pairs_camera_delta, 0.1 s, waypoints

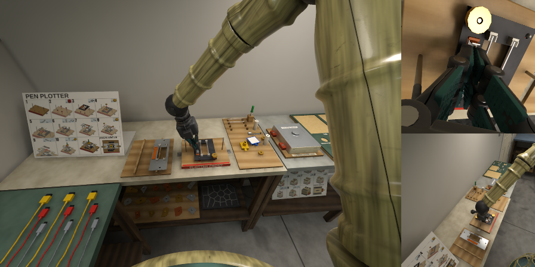R -21 54 721, 29 70 65, 95 -28 -13, 2. Base. Head -3 39. Camera 550, 0 -78 -63

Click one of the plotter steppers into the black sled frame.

position x=+0 y=+0 z=+0 grip=+14 | base forward=+0 left=+0 turn_left=+0.0 | head pan=+0.4 tilt=+0.6
